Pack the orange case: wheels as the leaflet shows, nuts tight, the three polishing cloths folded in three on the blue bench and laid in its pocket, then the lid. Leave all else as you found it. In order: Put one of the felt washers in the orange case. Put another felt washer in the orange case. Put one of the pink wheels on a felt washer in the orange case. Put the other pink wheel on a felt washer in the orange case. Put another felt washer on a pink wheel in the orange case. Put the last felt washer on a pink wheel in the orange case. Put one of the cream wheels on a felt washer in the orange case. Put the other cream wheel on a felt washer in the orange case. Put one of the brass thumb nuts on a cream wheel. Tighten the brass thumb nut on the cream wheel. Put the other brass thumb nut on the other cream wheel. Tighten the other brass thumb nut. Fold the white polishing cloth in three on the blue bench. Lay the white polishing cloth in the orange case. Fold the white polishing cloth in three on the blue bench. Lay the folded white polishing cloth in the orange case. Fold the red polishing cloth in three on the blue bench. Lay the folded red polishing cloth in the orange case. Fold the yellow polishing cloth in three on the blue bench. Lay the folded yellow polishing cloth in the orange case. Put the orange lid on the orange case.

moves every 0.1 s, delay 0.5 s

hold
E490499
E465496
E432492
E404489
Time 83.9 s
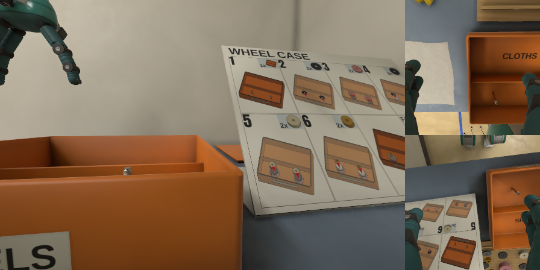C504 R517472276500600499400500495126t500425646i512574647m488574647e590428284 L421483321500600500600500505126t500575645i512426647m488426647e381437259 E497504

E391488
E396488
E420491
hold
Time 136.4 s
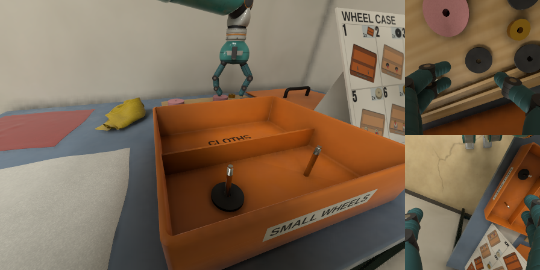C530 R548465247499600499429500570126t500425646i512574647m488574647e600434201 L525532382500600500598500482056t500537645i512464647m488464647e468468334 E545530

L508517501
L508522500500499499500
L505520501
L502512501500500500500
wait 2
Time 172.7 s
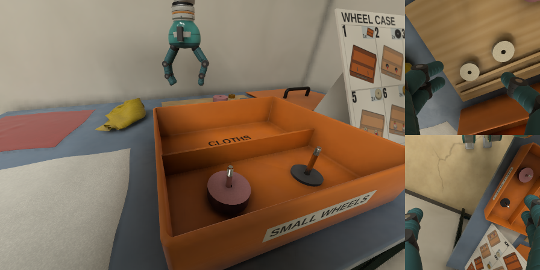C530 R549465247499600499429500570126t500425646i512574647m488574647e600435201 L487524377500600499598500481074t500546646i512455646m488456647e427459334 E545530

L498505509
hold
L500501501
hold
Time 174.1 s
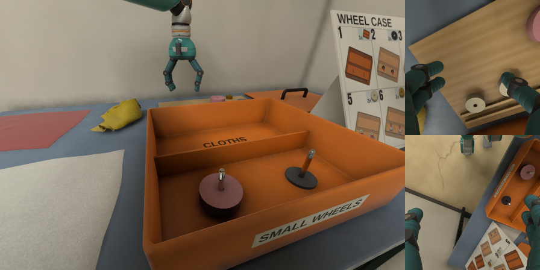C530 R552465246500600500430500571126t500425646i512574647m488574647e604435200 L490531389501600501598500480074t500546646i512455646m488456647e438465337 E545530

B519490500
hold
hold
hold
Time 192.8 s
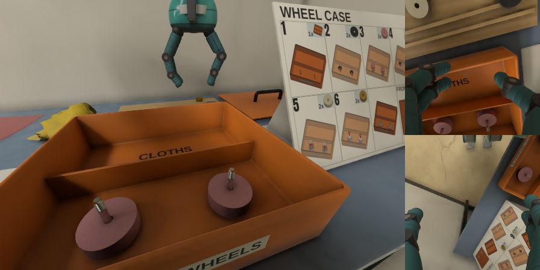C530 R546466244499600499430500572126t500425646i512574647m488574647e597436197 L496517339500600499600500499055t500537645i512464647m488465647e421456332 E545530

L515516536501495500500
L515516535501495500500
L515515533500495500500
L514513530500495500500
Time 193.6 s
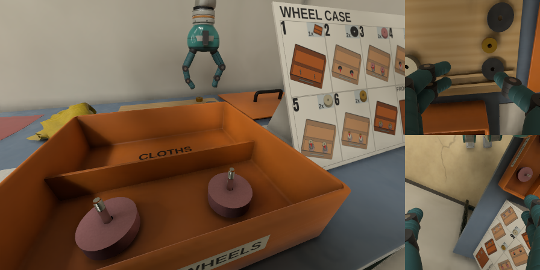C530 R546466244500600499430500572126t500425646i512574647m488574647e597436197 L504527374500600499599500515055t500537645i512464647m488465647e442465336 E545530

L505505513500498500500
L504504508500499500500
L502502504
hold
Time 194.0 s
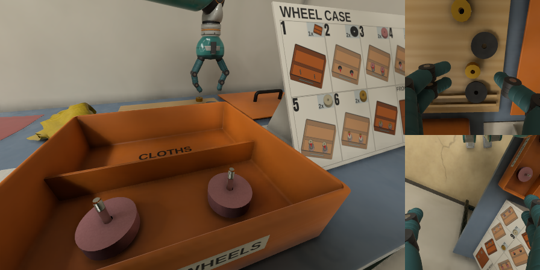C530 R546466244500600499430500572126t500425646i512574647m488574647e597436197 L509532386500600499598500521055t500537645i512464647m488465647e455469336 E545530

hold
hold
L500505500500502500500
L501511501500504500500
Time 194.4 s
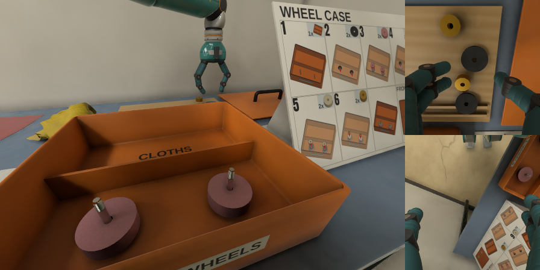C530 R546466244499600499430500572126t500425646i512574647m488574647e597436197 L511534390500600499597500523055t500537645i512464647m488465647e461471334 E545530

L501515501500505500500
L500516501500505500500
L500516501500504500500
L500513500
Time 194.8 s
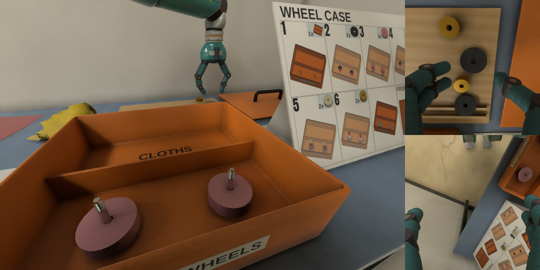C530 R546466244499600499430500572126t500425646i512574647m488574647e597436197 L511534391500600500598500522055t500537645i512464647m488465647e462471334 E545530

L500507500
L500503500
hold
L500500500
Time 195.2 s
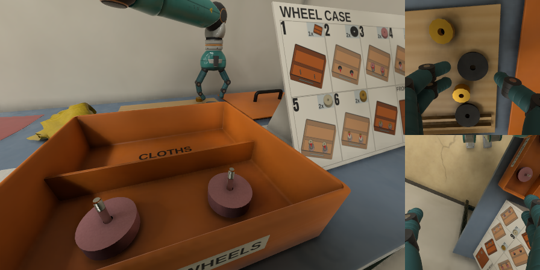C530 R546466244499600499430500572126t500425646i512574647m488574647e597436197 L511540391500600500599500515055t500537645i512464647m488465647e464474334 E545530

hold
L500501500
L500503500
L500503500
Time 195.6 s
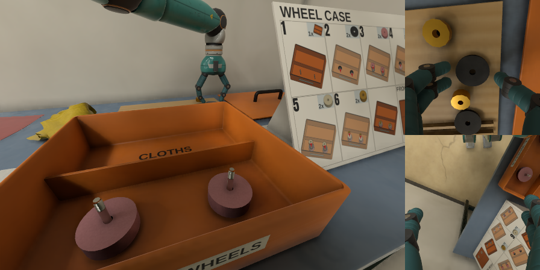C530 R546466244499600499430500572126t500425646i512574647m488574647e597436197 L511543391500600500599500515055t500537645i512464647m488465647e465476333 E545530

L501503500
L500503500
L500503500
L500504500
L500500500
Lm500499500
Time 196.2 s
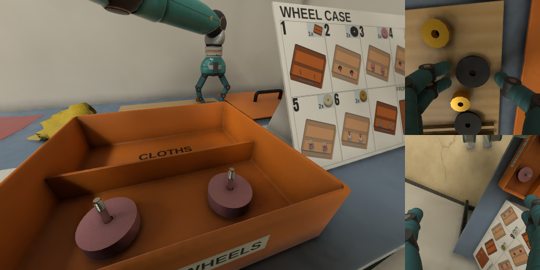C530 R546466244499600499430500572126t500425646i512574647m488574647e597436197 L511544391500600500599500515055t500537645i512464647m488465647e465476333 E545530

hold
hold
Li500499500
hold
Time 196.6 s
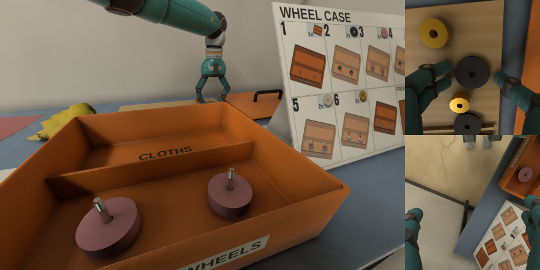C530 R546466244499600499430500572126t500425646i512574647m488574647e597436197 L511545391500600500599500515055t500537645i512464646m488465646e465477333 E545530

Lt500498500i500502500m500502500
Lt500489500i500511500m500511500
Lt500488500i500512500m500512500
Lt500488500i500512500m500512500
Lt500489500i500512500m500512500
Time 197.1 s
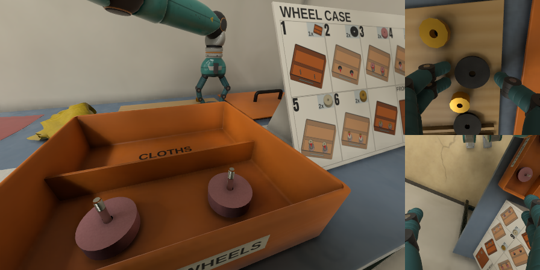C530 R546466244499600499430500572126t500425646i512574647m488574647e597436197 L511545391500600500599500515056t500537645i512464646m488464646e465477333 E545530

Lt500497499i500502499m500501499
L500502500t500495498i500503499m500501499
Li500503498
Lt500491498i500508499m500506499
hold
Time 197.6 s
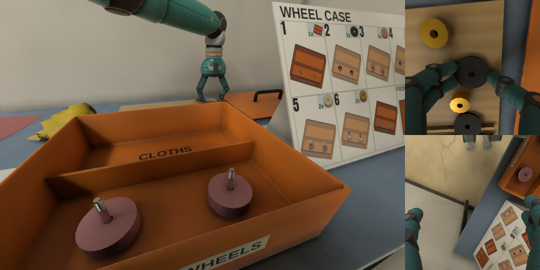C530 R546466244499600499430500572126t500425646i512574647m488574647e597436197 L511544391500600500599500515036t500527646i512473647m488474647e465476333 E545530

hold
hold
hold
hold
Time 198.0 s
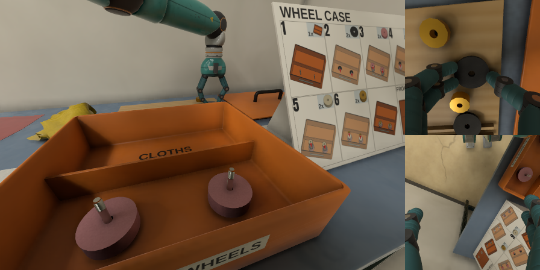C530 R546466244499600499430500572126t500425646i512574647m488574647e597436197 L511545391500600500599500515035t500526646i512473647m488475647e465477333 E545530

L500501500
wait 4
L500501500
L500501500t500496499i500505499m500504499
L500500500t500495499m500505499
L500499500t500494498i500506498
L500498500t500492498i500506498m500506499
L500496500
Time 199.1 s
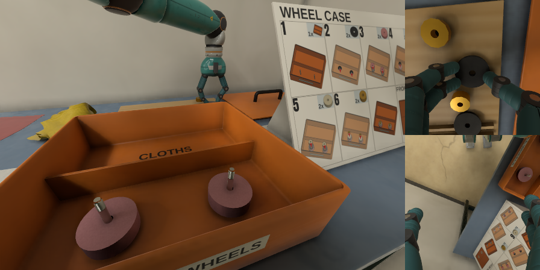C530 R546466244499600499430500572126t500425646i512574647m488574647e597436197 L511544391500600500599500515027t500522645i512477647m488478646e465476333 E545530

L500494500t500491497i500507498m500507498
L500494500
L500494500
hold
hold
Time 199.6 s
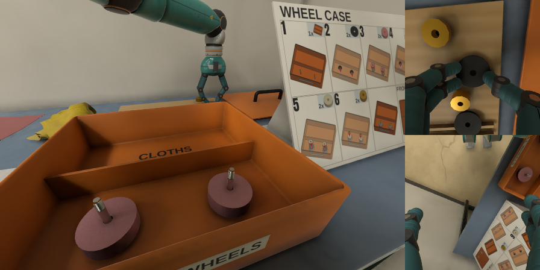C530 R546466244499600499430500572126t500425646i512574647m488574647e597436197 L511544391500600500599500515027t500522645i512478647m488478646e465476333 E545530

hold
L500498500
L500494500
L500491499
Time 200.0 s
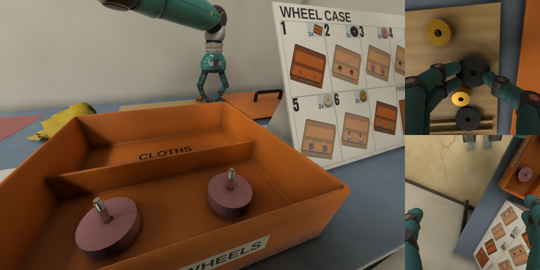C530 R546466244499600499430500572126t500425646i512574647m488574647e597436197 L511541391500600500599500515027t500522645i512477647m488478647e464475334 E545530

L500490499
L500488498
L500487497
L498486495
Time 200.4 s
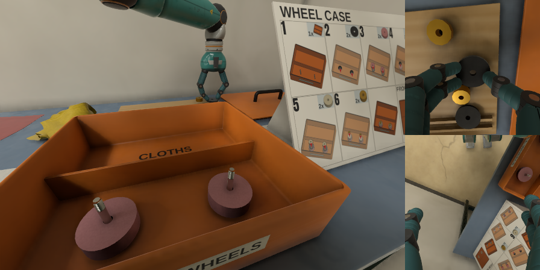C530 R546466244499600499430500572126t500425646i512574647m488574647e597436197 L511539391500600500599500515027t500522645i512477647m488478647e464474334 E545530

L497487492500501500500
L495488487500502500500
L492490482500503500500
L489491479500504500500
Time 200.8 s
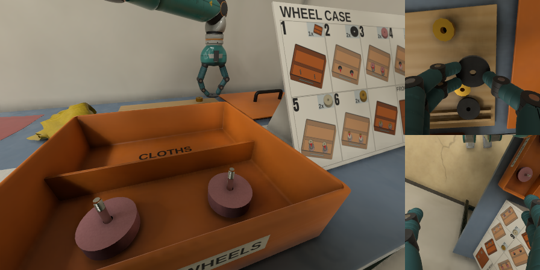C530 R546466244499600499430500572126t500425646i512574647m488574647e597436197 L511535391500600500599500515027t500522645i512477647m488478647e462472334 E545530

L488491477500504500500
L488490474500504500500
L488489473499504500500
L487489472499504500500
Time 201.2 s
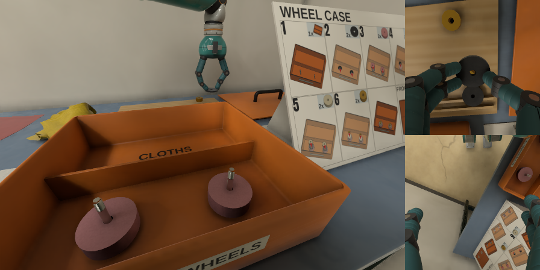C530 R546466244499600499430500572126t500425646i512574647m488574647e597436197 L509529386500600500599500513027t500522645i512477647m488478647e455468336 E545530

L487489472499504500500
L487489473500504500500
L487490473500504500500
L489491472499504500500
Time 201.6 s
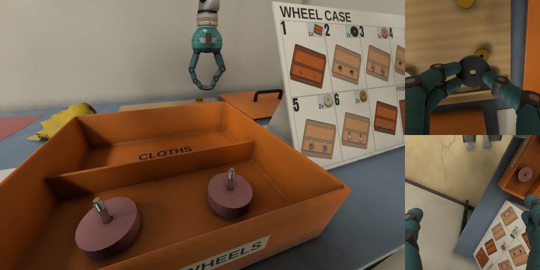C530 R546466244499600499430500572126t500425646i512574647m488574647e597436197 L503525374500600500600500506027t500522645i512477647m488478647e438463336 E545530

L493493471499503500500
L499496470
L503498469
L506499469
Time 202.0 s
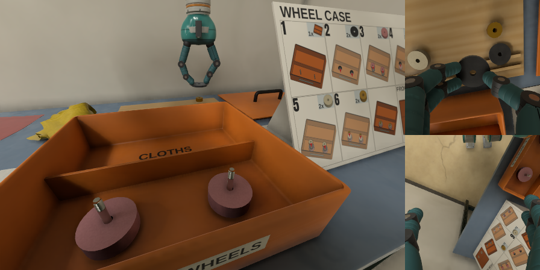C530 R546466244499600499430500572126t500425646i512574647m488574647e597436197 L498521363500600501600500501027t500522645i512477647m488478647e430460335 E545530

L506499469
L506500468
L507500468
L507500468e506497501
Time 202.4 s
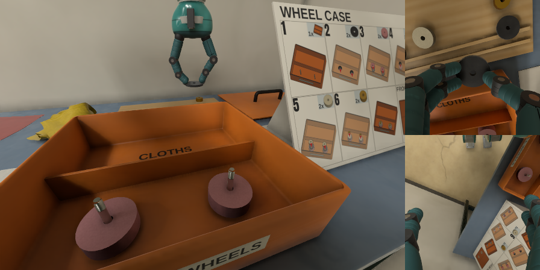C530 R546466244499600499430500572126t500425646i512574647m488574647e597436197 L496518349500600500600500497027t500522645i512477647m488478647e423457333 E545530

L507500468
L507500468
L506501468500500500500
L506499469
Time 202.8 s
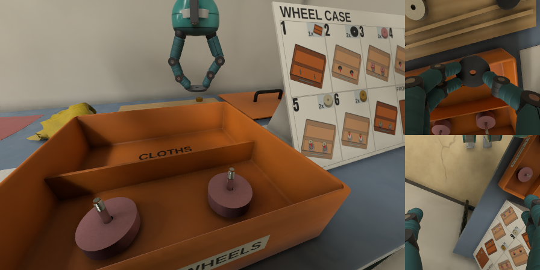C530 R546466244499600499430500572126t500425646i512574647m488574647e597436197 L498518333500600500600500497027t500522645i512477647m488478647e423457333 E545530

L506499468
L507500468
L507500468
L507500468
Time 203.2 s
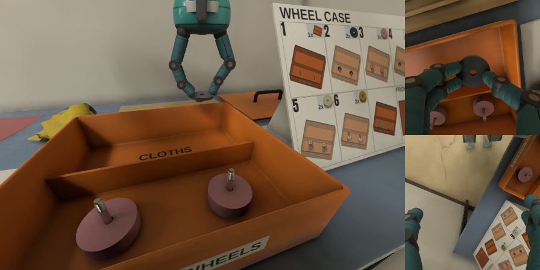C530 R546466244499600499430500572126t500425646i512574647m488574647e597436197 L500518321500600500600500497027t500522645i512477647m488478647e426456333 E545530

L507501469500502500500
L507503470500505500500e524501502
L507505472499508500500
L507505475499509500500
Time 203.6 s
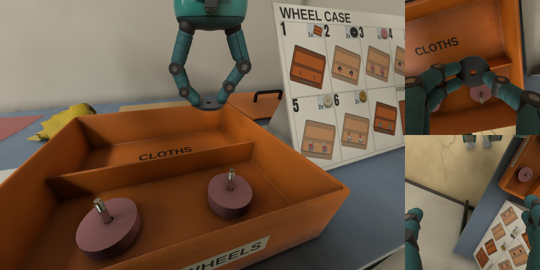C530 R546466244499600499430500572126t500425646i512574647m488574647e597436197 L503518305500600500600500497027t500522645i512477647m488478647e435458335 E545530

L507506477499508499500
L505508483500506499500
L503510488500505500500
L502512493
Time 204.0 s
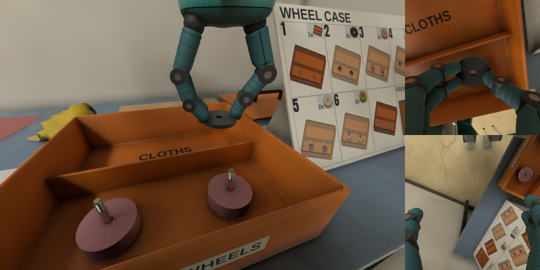C530 R546466244499600499430500572126t500425646i512574647m488574647e597436197 L506519292500600500600500490027t500522645i512477647m488478647e445459336 E545530

L501513496
L500512499
L500511500
L500509500
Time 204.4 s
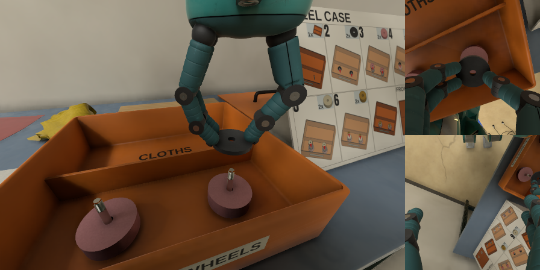C530 R546466244499600499430500572126t500425646i512574647m488574647e597436197 L508522284500600500598500481027t500522645i512477647m488478647e452461336 E545530

L500506500
L500503500
hold
hold
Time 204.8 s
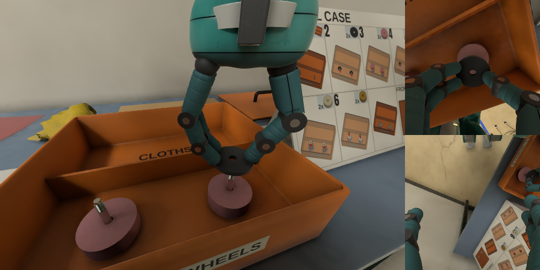C530 R546466244499600499430500572126t500425646i512574647m488574647e597436197 L508527283500600500598500480027t500522645i512477647m488478647e455465335 E545530

hold
L500501500
hold
L500502499
